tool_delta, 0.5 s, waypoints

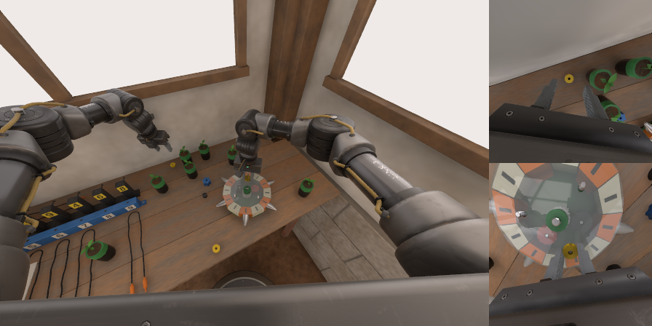R 15 612 427, 0 100 0, -98 0 20, 26. L -388 558 556, 1 97 24, 100 0 -6, 50. Base. Head -3 50. Camera 1522, 0 77 64, 100 0 0

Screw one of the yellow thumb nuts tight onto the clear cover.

R500500501500500619474 L500500500 E500500
